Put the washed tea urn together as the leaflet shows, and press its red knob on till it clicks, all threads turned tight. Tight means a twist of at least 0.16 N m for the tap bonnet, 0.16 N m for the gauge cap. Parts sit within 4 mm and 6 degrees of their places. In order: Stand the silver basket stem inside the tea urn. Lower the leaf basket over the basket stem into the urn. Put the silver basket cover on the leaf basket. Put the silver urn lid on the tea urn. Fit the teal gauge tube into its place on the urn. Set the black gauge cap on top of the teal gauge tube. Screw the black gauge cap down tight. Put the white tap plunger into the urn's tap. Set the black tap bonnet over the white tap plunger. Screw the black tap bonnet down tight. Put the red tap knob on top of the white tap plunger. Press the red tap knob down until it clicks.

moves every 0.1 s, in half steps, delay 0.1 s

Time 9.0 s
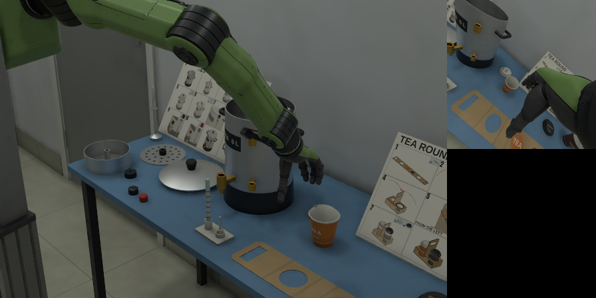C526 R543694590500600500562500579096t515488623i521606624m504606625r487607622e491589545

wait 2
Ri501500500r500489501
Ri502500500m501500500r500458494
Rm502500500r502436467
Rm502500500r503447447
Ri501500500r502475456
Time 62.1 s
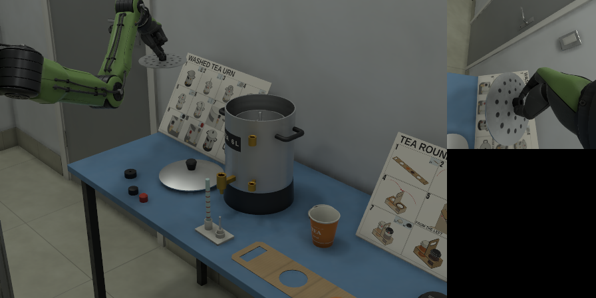C526 R453671764547588500499500600009t515529624i515562625m507545563r490543556e420671684

B500500493
B500500479
R503500497 B500500464
B500500451
B500500441
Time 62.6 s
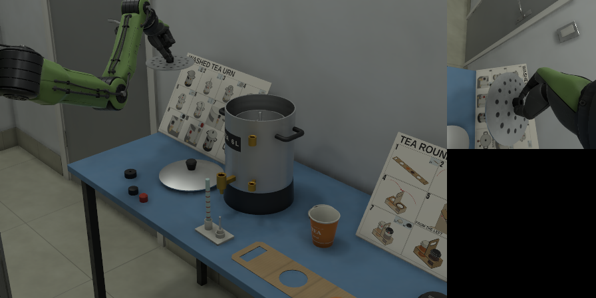C526 R465671755547588496507501600009t515529624i515562625m507545563r490543556e427671676

R500498500 B500500433
R500498500 B500500429
B500500428
B500500430
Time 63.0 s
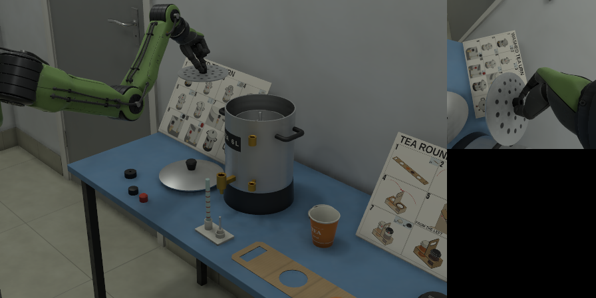C526 R496671722545588486530501595009t515529624i515562625m507545563r490543556e440671656

B500500436
B500500444
B500500455
B500500469
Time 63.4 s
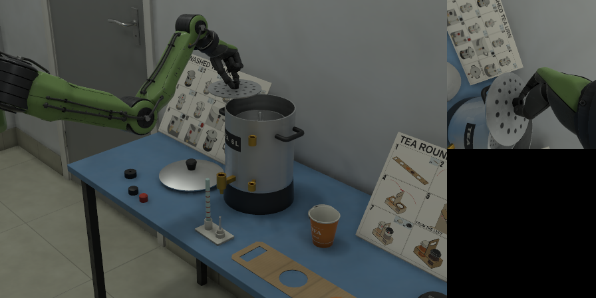C526 R514671693541588478546500589009t515529624i515562625m507545563r490543556e447671638

R498500501 B500500484
R497500503
hold
hold
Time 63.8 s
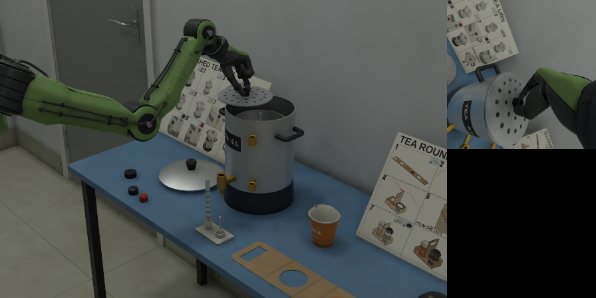C526 R516671688541588477548500587009t515529624i515562625m507545563r490543556e448671635

hold
hold
R511504502
R527508503500502500500
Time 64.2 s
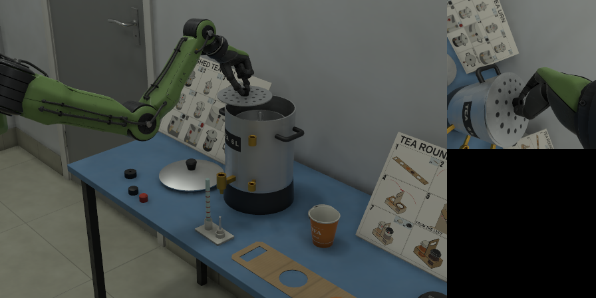C526 R517671688541588477548500588009t515529624i515562625m507545563r490543556e448670635

R539510501500504500500
R545514501502504499500
R536516500
R523512500500502500500
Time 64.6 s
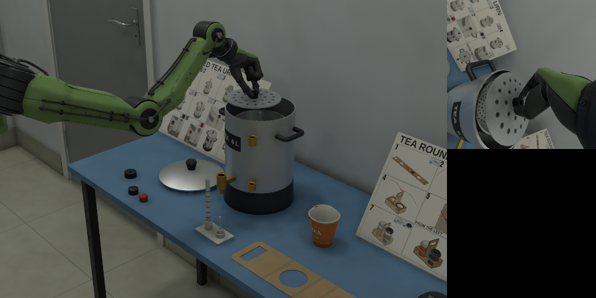C526 R526674689540588476551500586009t515529624i515562625m507545563r490543556e451666635

R511506501
hold
R498498501501500497500
hold
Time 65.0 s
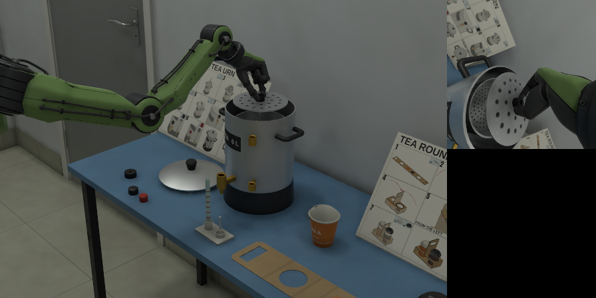C526 R527675689540588476551500586009t515529624i515562625m507545563r490543556e451666635

R500500500
R500502500
R500512500
R500522500500502500500
